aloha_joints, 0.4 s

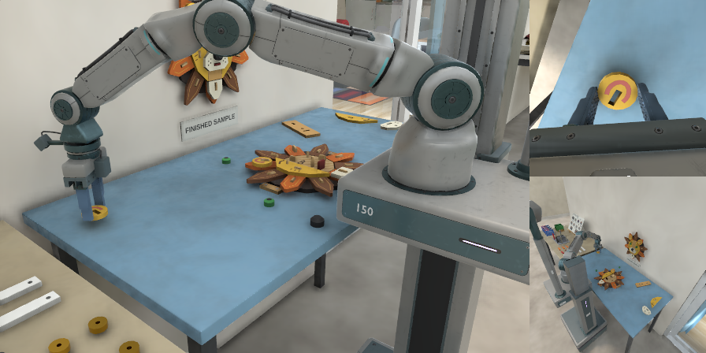R joints 51 66 -15 58 16 57 -11, 414 -572 857, 0 0 -100, -82 -57 0, 52. Torso joints 570. Base. Camera 865 269 1302, -71 -58 -39, -63 78 -1
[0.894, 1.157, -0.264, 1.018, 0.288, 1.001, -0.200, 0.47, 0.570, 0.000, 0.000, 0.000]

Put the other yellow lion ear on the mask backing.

[0.945, 0.957, -0.285, 1.311, 0.293, 0.914, -0.246, 0.38, 0.570, 0.000, 0.000, 0.000]
